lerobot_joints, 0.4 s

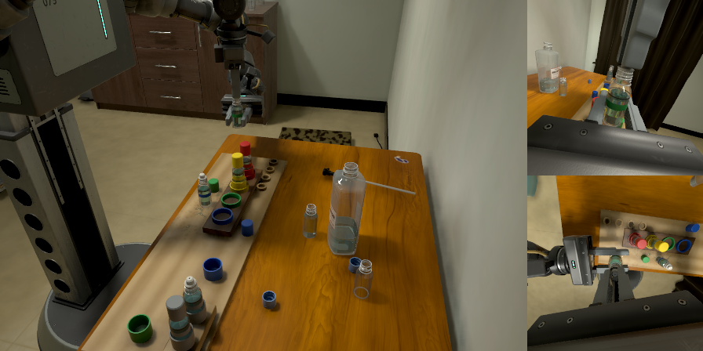R joints 117 -21 -111 82 -62 30 -7, 438 134 232, 0 0 -100, 39 -92 0, 11. L joints 53 56 -97 111 12 27 -126, 442 115 159, 17 -98 0, -98 -17 0, 29. Torso joints 706. Base. Camera 794 -728 590, -26 79 -55, 95 31 -2
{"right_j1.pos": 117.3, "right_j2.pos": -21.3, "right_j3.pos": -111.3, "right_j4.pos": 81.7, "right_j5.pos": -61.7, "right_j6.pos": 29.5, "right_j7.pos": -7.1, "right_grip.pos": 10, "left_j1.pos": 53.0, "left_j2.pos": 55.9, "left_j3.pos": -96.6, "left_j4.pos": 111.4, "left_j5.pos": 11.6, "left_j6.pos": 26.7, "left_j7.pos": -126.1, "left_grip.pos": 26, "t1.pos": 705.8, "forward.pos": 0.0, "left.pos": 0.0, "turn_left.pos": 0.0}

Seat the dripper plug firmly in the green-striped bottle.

{"right_j1.pos": 116.1, "right_j2.pos": -21.5, "right_j3.pos": -111.8, "right_j4.pos": 81.9, "right_j5.pos": -61.4, "right_j6.pos": 28.4, "right_j7.pos": -6.8, "right_grip.pos": 6, "left_j1.pos": 53.0, "left_j2.pos": 55.9, "left_j3.pos": -96.6, "left_j4.pos": 111.4, "left_j5.pos": 11.6, "left_j6.pos": 26.7, "left_j7.pos": -126.1, "left_grip.pos": 17, "t1.pos": 705.7, "forward.pos": 0.0, "left.pos": 0.0, "turn_left.pos": 0.0}
